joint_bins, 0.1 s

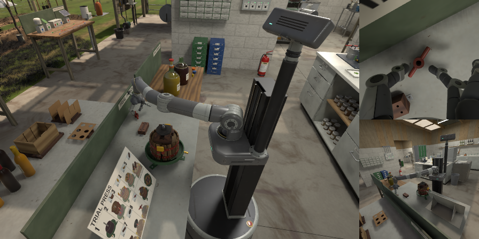R joints 15 88 -78 48 61 86 41, 685 -503 823, 16 -13 -98, -63 -78 0, 48, tips 0 -37 176, 30 124 157, 0 35 178, -30 123 159. Torso joints 744. Base. Camera 370 878 1790, -2 -79 -61, -100 2 1

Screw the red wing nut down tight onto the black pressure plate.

129 130 129 126 130 124 131 81 128 128 128 128 128 128 128 128 128 128 128 128 128 128 128 128
